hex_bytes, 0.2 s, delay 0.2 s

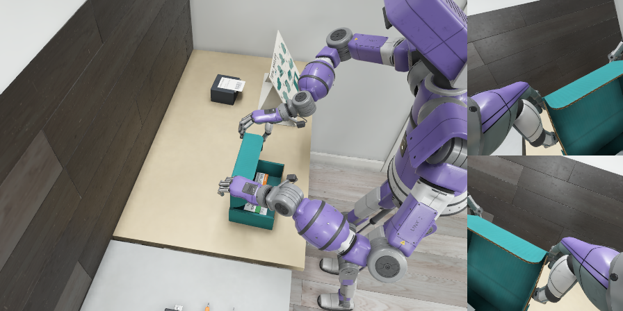R 76 960 908, -41 89 -19, -91 -40 11, 51, tips 17 14 125, 21 80 125, 4 80 125, -13 80 122. L 19 957 671, -28 89 36, 86 40 -31, 50, tips 18 -14 125, 21 -79 125, 4 -79 125, -13 -80 122. Base. Camera 1147, 1 76 65, 100 -1 0

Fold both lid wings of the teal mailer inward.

7F37328607F981E7FD7A27ED8067FD8008008008008008008008008007F18D385A8008008007B77F1802804800800800800800800800800800800800800
